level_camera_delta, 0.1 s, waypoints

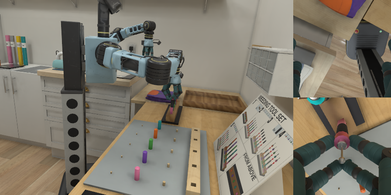R 152 320 1061, 0 100 0, 76 0 -65, 14, tips 19 -15 131, 19 15 131, -19 7 127, -19 -6 128. L 16 167 1495, 0 100 0, 21 0 -98, 112, tips 19 66 131, 19 -66 131, -19 -66 131, -19 66 131. Base. Camera 466, 2 29 96, 100 -6 0

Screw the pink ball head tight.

R493501511500587500487t500507497i500489496m500498500r500502500 L500500500500500500500 B500500500
